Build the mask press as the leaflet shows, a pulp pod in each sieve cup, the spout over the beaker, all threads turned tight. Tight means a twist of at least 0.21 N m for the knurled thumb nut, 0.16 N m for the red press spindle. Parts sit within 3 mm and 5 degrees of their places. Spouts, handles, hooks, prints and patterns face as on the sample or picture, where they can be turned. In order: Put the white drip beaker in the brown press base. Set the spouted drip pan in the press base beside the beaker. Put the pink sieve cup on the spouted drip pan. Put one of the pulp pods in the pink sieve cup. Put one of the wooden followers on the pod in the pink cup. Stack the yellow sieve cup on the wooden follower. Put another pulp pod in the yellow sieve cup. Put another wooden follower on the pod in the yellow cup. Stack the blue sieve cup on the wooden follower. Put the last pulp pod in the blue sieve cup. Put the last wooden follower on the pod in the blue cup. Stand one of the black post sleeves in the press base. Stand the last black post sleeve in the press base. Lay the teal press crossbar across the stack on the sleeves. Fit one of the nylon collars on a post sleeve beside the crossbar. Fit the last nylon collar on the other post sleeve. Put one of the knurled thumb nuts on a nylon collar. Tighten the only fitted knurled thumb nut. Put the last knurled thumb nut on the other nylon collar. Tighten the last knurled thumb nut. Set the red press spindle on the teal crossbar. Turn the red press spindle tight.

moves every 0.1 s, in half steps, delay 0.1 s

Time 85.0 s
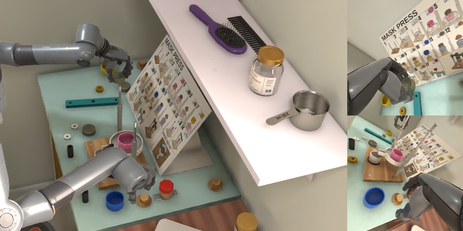C543 R497819503500600500537500593054t516511623i527582625m506582625r487540567e419757430 L473801616501600501416502446041t517484624i526426625m506426625r487459560e365772605

L454506400499532502500
L452506399498530499500e451492493
L452504399498530499500
L454504400497532501500
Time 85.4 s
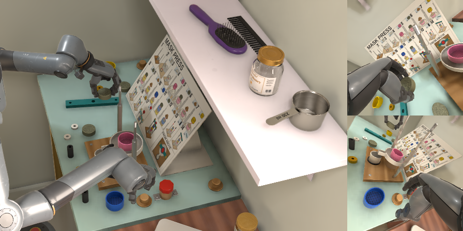C543 R497819503500600500537500593054t516511623i527582625m506582625r487540567e419757430 L463802594501600501406502466041t517484624i526426625m506426625r487459560e353772602

L456504401499532502500
L461506403500530500500
L472504409500526500500
L491504421499522502500
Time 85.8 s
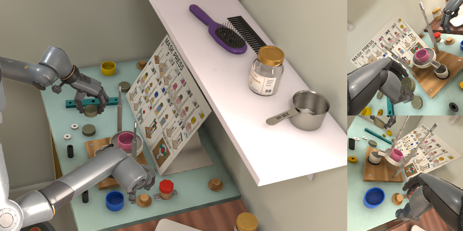C543 R497819503500600500537500593054t516511623i527582625m506582625r487540567e419757430 L454803573501600501401502489041t517484624i526426625m506426625r487459560e346770600

L513502434497520501500
L540502447497516501500
L563500461500510500500
L587500472
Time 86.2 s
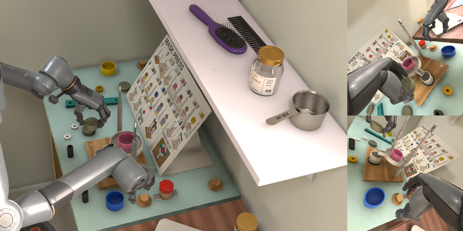C543 R497819503500600500537500593054t516511623i527582625m506582625r487540567e419757430 L459804559501600501400501502041t517484624i526426625m506426625r487459560e352772598

L598500481498502499500
L598498487e598502492
L588500490e595490516
L561506494e567488520
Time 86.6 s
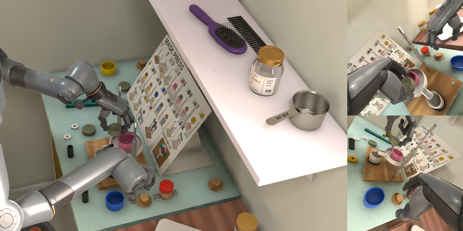C543 R497819503500600500537500593054t516511623i527582625m506582625r487540567e419757430 L479804555501600501400501503041t517484624i526426625m506426625r487459560e372775594

L530512499
L511518500
L504518500
L500514500
